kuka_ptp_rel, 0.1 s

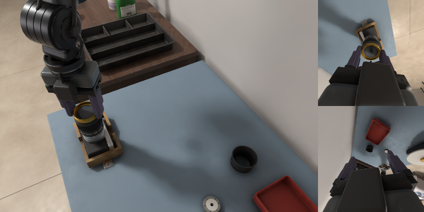R joints 46 39 -51 80 -72 -6 165, 529 -172 217, 7 53 -85, -78 -50 -37, 94. L joints 45 65 -94 129 -62 -41 20, 215 268 142, 0 0 -100, -84 55 0, 55. Torso joints 590. Base. Camera 212 -117 552, 28 59 -76, 89 -45 -1

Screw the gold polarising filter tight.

L: PTP_REL {A1 0.42, A2 -0.05, A3 -0.49, A4 0.00, A5 0.10, A6 0.05, A7 -11.63}
L: GRIP(46.8)
